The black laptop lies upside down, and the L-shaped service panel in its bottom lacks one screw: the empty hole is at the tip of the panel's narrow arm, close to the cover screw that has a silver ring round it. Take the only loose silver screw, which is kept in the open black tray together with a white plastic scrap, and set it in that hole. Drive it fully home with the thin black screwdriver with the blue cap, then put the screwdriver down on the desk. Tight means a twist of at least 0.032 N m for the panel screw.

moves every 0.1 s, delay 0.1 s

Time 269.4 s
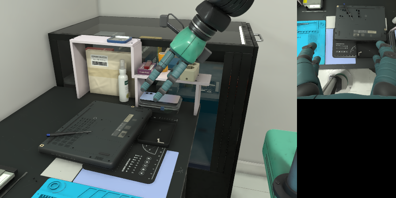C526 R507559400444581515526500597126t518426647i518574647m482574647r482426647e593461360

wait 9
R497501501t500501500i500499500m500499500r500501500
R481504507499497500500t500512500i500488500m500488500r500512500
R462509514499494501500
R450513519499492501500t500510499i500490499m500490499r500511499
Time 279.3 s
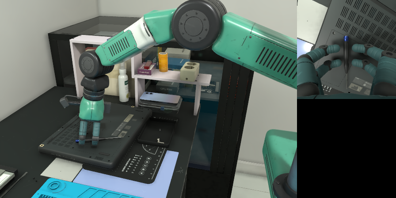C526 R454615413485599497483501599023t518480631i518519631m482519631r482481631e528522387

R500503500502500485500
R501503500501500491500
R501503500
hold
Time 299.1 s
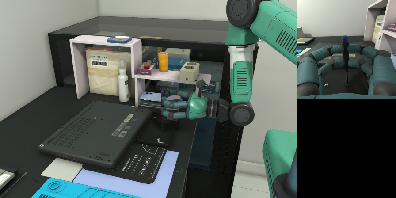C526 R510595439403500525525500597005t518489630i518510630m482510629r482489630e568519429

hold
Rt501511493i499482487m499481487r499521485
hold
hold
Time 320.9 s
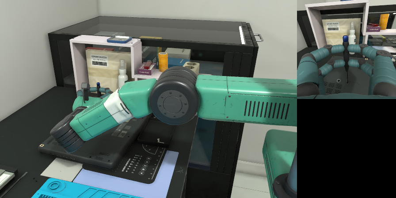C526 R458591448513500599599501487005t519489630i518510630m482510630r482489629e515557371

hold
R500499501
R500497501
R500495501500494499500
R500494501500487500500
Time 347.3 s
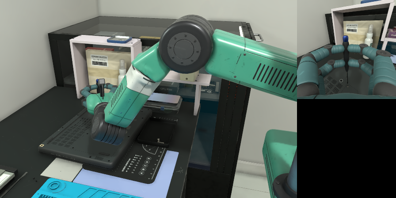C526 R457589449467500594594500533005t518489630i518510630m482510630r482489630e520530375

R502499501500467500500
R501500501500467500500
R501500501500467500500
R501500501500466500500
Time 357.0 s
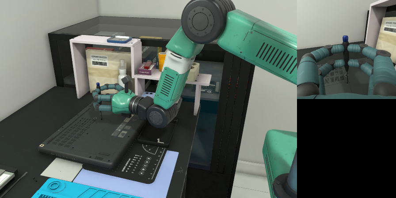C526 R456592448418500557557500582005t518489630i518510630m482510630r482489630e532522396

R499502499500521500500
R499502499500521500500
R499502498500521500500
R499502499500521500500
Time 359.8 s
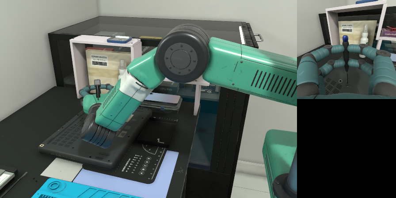C526 R457589449472499596596500528005t518489630i518510630m482510630r482489630e520530375

R502499501499467500500
R501500500500467499500
R501500500500467499500
R501500501500466500500
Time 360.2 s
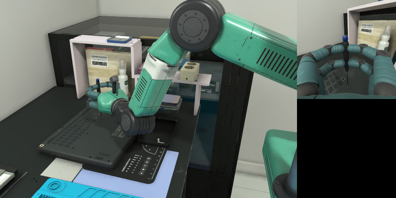C526 R457588448434500575575500566005t518489630i518510630m482510630r482489630e528520387

R501500502500466500500
R500500502500467500500
R500500502501466500500
R500499502501466501500
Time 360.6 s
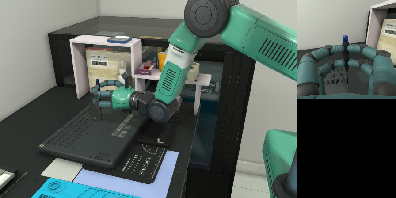C526 R456588447408500540540500592005t518489630i518510630m482510630r482489630e539519404

R501500502500466501500
R501500502500470500500
R501500502501476500500
R500501502501484500500
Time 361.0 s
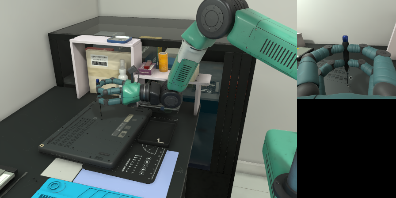C526 R456588447400500505505501600005t518489630i518510630m482510630r482489630e546523414

hold
R500500500500497500500
hold
hold
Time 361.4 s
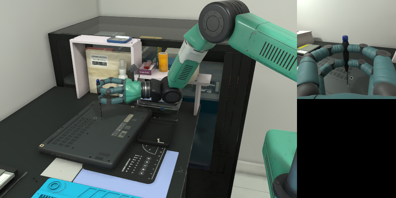C526 R456588447400500494494501600005t518489630i518510630m482510630r482489630e548527418

R499504500
R499507500
R499508500
R499506501
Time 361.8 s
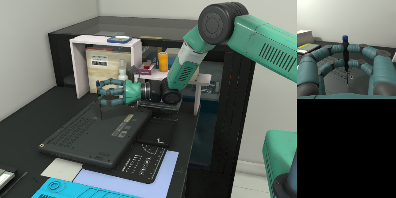C526 R456590447400500494494500600005t518489630i518510630m482510630r482489630e548528418

R500505500
R500505500500501500500
R501503500500505500500
R501502499500510500500
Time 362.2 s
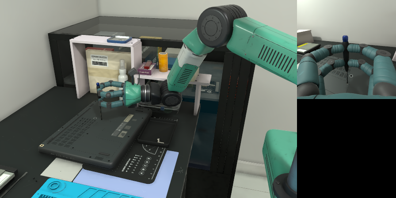C526 R456592447400500496496500600005t518489630i518510630m482510630r482489630e547529418

R500502499500515500500
R500502499500517500500
R500502499500519499500
R500502499500520499500
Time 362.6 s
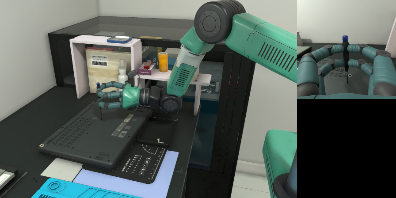C526 R456592447401500517517500599005t518489630i518510630m482510630r482489630e544525413

R500502498500521500500
R500502498500521500500
R500502499500521500500
R499502499500521499500
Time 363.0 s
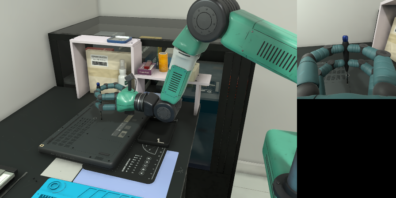C526 R456592448409499542542500591005t518489630i518510630m482510630r482489630e537522403

R499502499500521499500
R499502499500521500500
R500502499500521500500
R500502499500521500500
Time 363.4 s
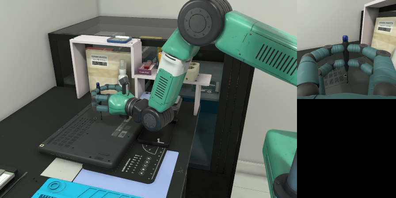C526 R456592448424499565565500576005t518489630i518510630m482510630r482489630e530522393

R499502499500521500500
R499502498500521500500
R499502499500521499500
R499502499499520499500
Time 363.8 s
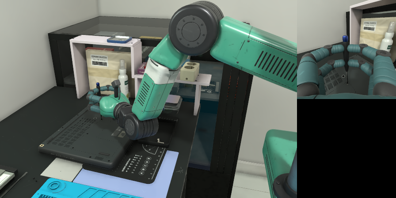C526 R457592448444499583583500556005t518489630i518510630m482510630r482489630e525525383

R500502499499520500500
R500502499500521500500
R499502499500521500500
R499502499500521500500
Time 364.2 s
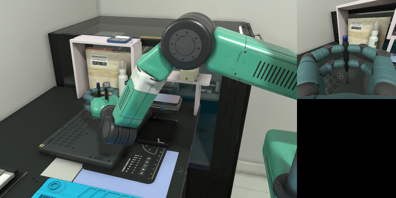C526 R457592448465500594594500535005t518489630i518510630m482510630r482489630e521529378

R499502500500520500500
R499502500500520500500
R499502500500519500500
R500502500500519500500
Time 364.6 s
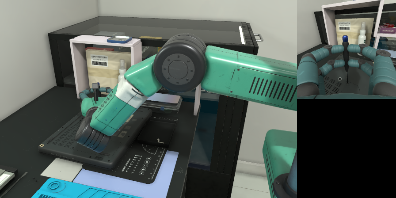C526 R457592449494500600600500506005t518489630i518510630m482510630r482489630e517542372

R500502500500517500500
R499502500499514500500
R500502500500509500500
hold
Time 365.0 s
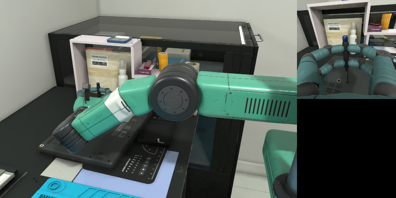C526 R458592449513500599599500487005t518489630i518510630m482510630r482489630e515557371

hold
hold
R500499500
R500496500500499499500
R500494501500494500500
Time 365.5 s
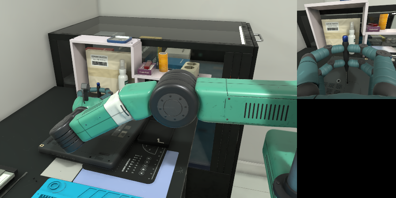C526 R458592448513500599599500487005t518489630i518510630m482510630r482489630e515557371

R500493501500487500500
R501495501500481500500
R501497500500476500500
R502498500500473500500
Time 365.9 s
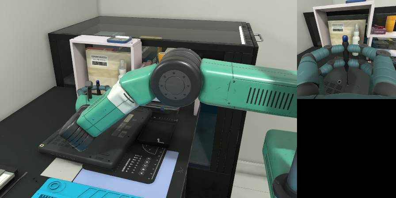C526 R457589449495499600600500505005t518489630i518509630m482510630r482489630e517539373

R503498501499471500500
R502498501499469499500
R502499501499468499500
R501499500500467500500
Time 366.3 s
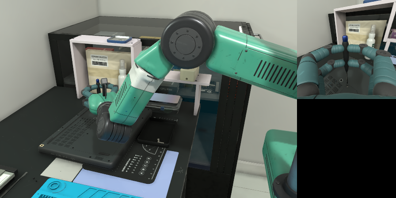C526 R457588449457500590590500543005t518489630i518509630m482510630r482488630e524524380

R501500501500466500500
R501500501500466500500
R501500501500467500500
R500500501500467500500
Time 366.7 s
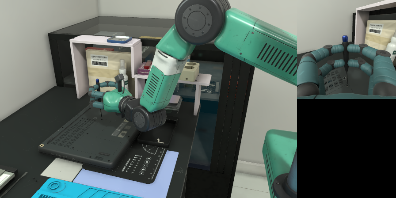C526 R456588448422500563563500578005t518489630i518509630m482510630r482488630e533519395

R500500502500466500500
R500499503501466501500
R501500502501466501500
R501501502501469500500
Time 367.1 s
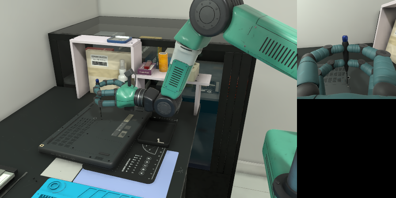C526 R456588447405500530530501595005t518489630i518509630m482510629r482488630e541520407

R501500502501476500500
R500500502501484500500
R499500501500492500500
R500500500500497500500
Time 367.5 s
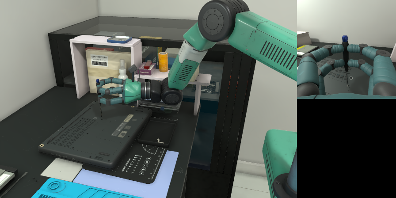C526 R456588447400500496496500600005t518489630i518509630m482510629r482488630e548526418

hold
hold
R499504501
R498507501
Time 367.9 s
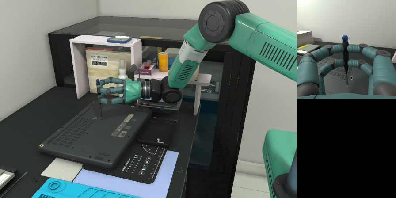C526 R456588447400500494494500600005t518489630i518509630m482510629r482488630e548527418

R499509501
R500507500
R500505500t500510493i500481486m500480484r500521486
R500504500
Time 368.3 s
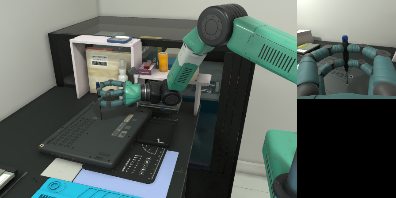C526 R456591447400500494494500600005t518489630i518509630m482510629r482488630e548529419

R500502500500505500500
R501502500500510500500
R500503499500515500500
R500503499500517500500
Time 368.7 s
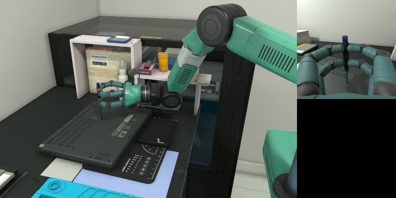C526 R456592447400499502502500600005t518489630i518509630m482510629r482488630e546527416

R500503499500519499500
R500502499500520499500
R500502498500521499500
R500502498500521500500
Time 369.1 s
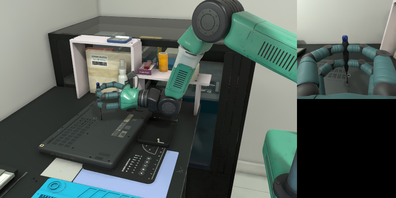C526 R456592448404500527527500596005t518488630i518509630m482510629r482488630e540523408

R500502499500521500500
R500502499500521500500
R500502499500521499500
R500502498500521499500
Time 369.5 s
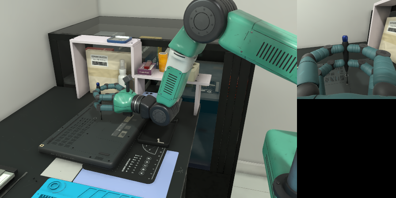C526 R456592448414499551551500586005t518488630i518509630m482510629r482488630e534522398

R500502499500521500500
R499502499500521500500
R499502499500520500500t500511493i500482486m500481485
R499502498499520500500
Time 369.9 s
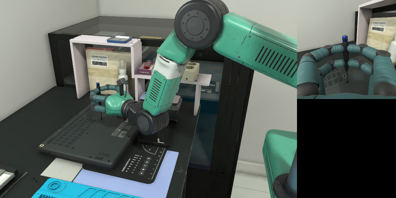C526 R456592448431499572572500569005t518488630i518509630m482510629r482488630e527524388

R500502499499521500500
R499502499500521500500
R499502499500521499500
R499502499500520499500
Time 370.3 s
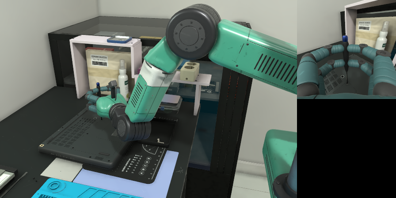C526 R457592449453499588588500547005t518489630i518509630m482510629r482488630e522528379

R500502499500520500500
R500502499500521500500
R499502499500521500500
R499502500500520500500
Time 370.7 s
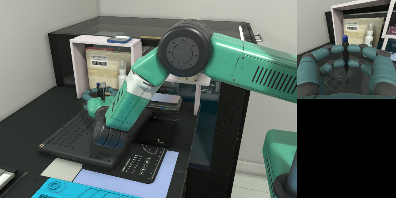C526 R457592449478500597597500522005t518489630i518509630m482510629r482488630e518536374

R500502500500519500500
R500502500499519500500
R499502500499517500500
R499502500500514500500
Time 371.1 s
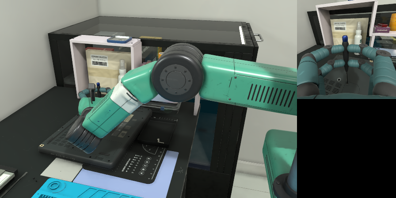C526 R458592449503500600600500497005t518489630i518509630m482510629r482488630e516550372

R500502500500509500500
hold
hold
Ri500482487m500481486r500521485
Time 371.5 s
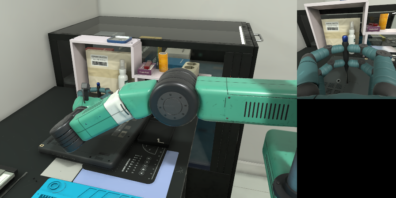C526 R458592449513500599599501487005t518489630i518509630m482510629r482488630e515557371

hold
R500500500
R500497501
R500495501500496499500
R500493501501490500500
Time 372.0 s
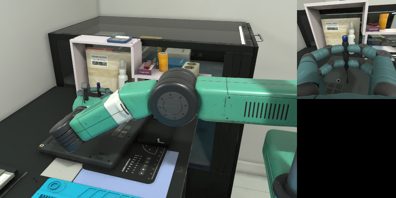C526 R458591449513500599599500487005t518489630i518509630m482510629r482488630e515555371

R501494500501484500500
R501496500500479500500
R501498501499475500500
R502498501499472500500
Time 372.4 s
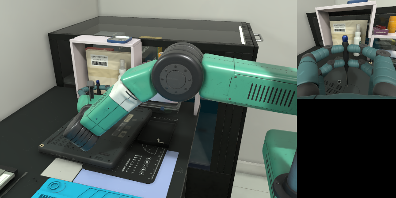C526 R457589449490499600600500510005t518489630i518509630m482510629r482488630e518536373

R502499501500470500500
R502498501500468500500
R501499501500467499500
R501499501499467499500
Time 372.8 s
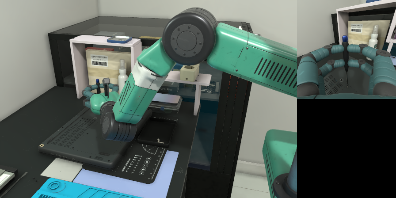C526 R457588449452499588588500548005t518489630i518509630m482510629r482488630e525523382

R501500500500467500500
R501500501500467500500
R500500501500466500500
R500499502500466500500
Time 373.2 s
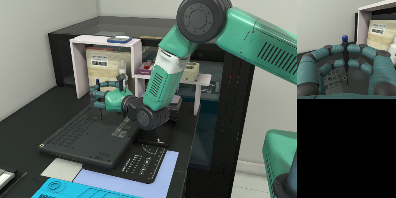C526 R456588448419500559559500581005t518489630i518509630m482510629r482488630e535519398

R500500502500466501500
R500500502501466501500
R500500503501467500500
R501500503501473500500
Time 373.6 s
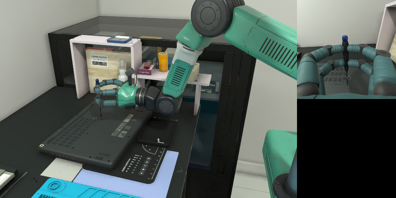C526 R456588447402500519519501598005t518489630i518509630m482510629r482488630e545522413

R501500502501479500500
R500500501501488500500t500511492i500482488m500481487r500522484
hold
R499500500500499500500
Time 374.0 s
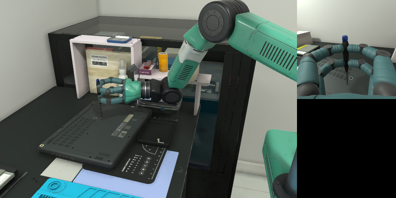C526 R456588447400500495495500600005t518489630i518509630m482510629r482489630e548526418

hold
R500500500
R500501500
R500505499
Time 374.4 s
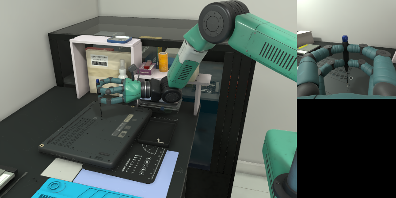C526 R456588447400500494494500600005t518489630i518509630m482510629r482489630e548527418

R499508499
R499508499
R500506500
R501505500
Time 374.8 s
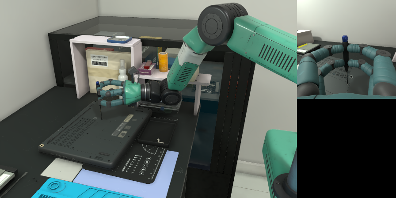C526 R456591447400500494494500600005t518489630i518509630m482510629r482489630e548529418

R501503500500502500500
R500502500500507500500
R500502500500512500500
R500502499500516500500
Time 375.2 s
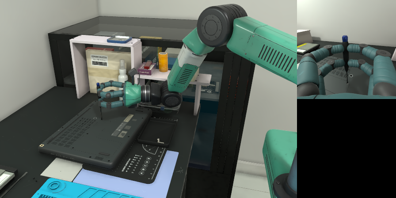C526 R456592447400500500500500600005t518489630i518509630m482510629r482489630e546528417

R500502499500518500500
R500502499500520500500
R500502499500521499500
R500502499500521499500
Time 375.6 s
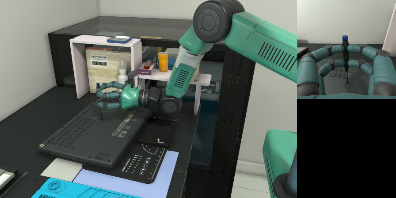C526 R456592447402499520520500598005t518489630i518510630m482510630r482489630e543525412

R500502499500521499500
R500502499500521500500
R500502499500520500500
R499502499500521500500
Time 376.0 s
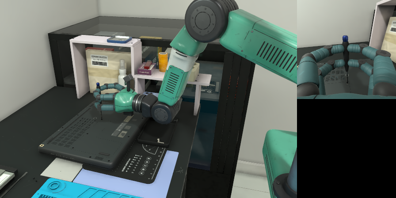C526 R456592448412500548548500588005t518489630i518510630m482510630r482489630e535522400

R499502499500521500500
R499502498500521500500
R500502499500521500500
R500502499500521499500
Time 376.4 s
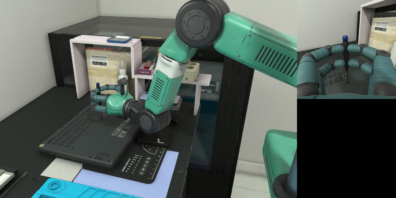C526 R456592448428499569569500572005t518489630i518510630m482510630r482489630e528523389

R499502499499521499500
R499502499499520500500
R500502499500521500500
R500502499500521500500
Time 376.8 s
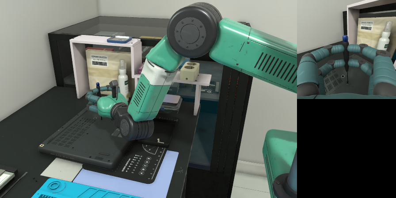C526 R457592448449500586586500551005t518489630i518510630m482510630r482489630e523527381

R499502499500521500500
R499502500500520500500
R500502500500520500500
R500502499500520500500
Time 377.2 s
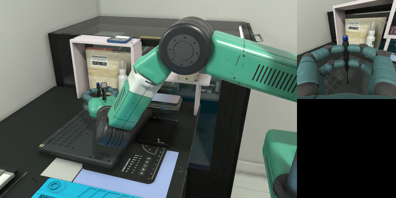C526 R457592449474499596596500526005t518489630i518510630m482510630r482489630e519534375

R500502499500520500500
R499502500499520500500
R499502500499518500500
R499502501500516499500
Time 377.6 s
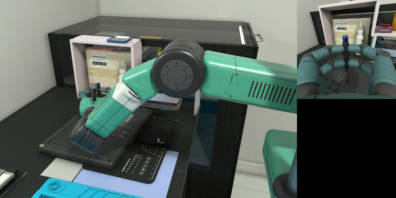C526 R458592449499500600600501501005t518489630i518510630m482510630r482489630e516547372

R500502500500512499500
R500502500500507500500
hold
hold
